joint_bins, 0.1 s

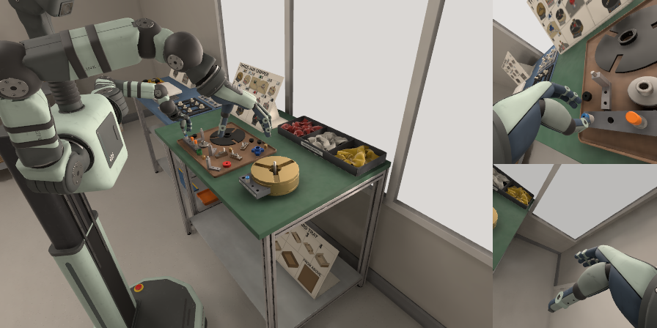R joints 168 24 26 92 44 -36 -29, 525 -248 458, 0 0 -100, 100 0 0, 81, tips 13 -10 103, 18 89 104, 3 89 105, -11 90 102. L joints 95 117 71 117 59 42 -29, 250 589 65, 2 0 -100, -35 -94 0, 28, tips 13 -19 104, 20 -60 105, 6 -60 105, -9 -34 55. Torso joints 798. Base. Camera 515 -851 762, 1 84 -54, 100 -6 -7

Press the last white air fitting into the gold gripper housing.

128 128 128 128 128 128 128 255 128 128 128 128 128 128 128 128 128 128 128 128 128 129 127 128 126 128 127 90 128 128 128 128 128 128 128 128 128 128 128 128 128 128 128 128
